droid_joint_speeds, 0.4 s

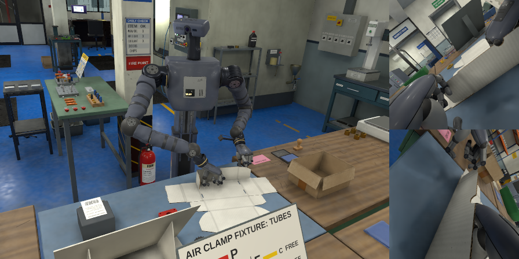R joints 55 24 -94 93 51 -35 -17, 451 48 -1, 27 2 -96, 0 100 2, 22, tips 16 21 105, 17 73 106, 6 43 74, -10 40 66, -21 40 60. L joints -36 32 -16 129 -35 -38 59, 361 232 33, 42 2 -91, -91 -3 -42, 29, tips 16 -17 107, 16 -77 108, 6 -43 74, -10 -40 66, -22 -39 59. Torso joints 815. Base. Camera 1613 -343 851, -89 21 -41, 20 98 6

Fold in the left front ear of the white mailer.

[0.00, 0.01, 0.01, 0.03, -0.02, -0.01, 0.02, 0.76, 0.001, -0.003, 0.002, 0.000, 0.000, 0.000, 0.000, 0.000, 0.000, 0.000, 0.000, 0.000, 0.000, 0.000, 0.000, 0.93, 0.07, -0.37, -0.02, 1.03, -1.02, -0.54, 0.70, 0.000, -0.003, -0.001, -0.002, 0.003, 0.000, 0.000, 0.000, 0.000, 0.000, 0.000, 0.000, 0.000, 0.000, 0.000, -0.001, 0.000, 0.000, 0.000]
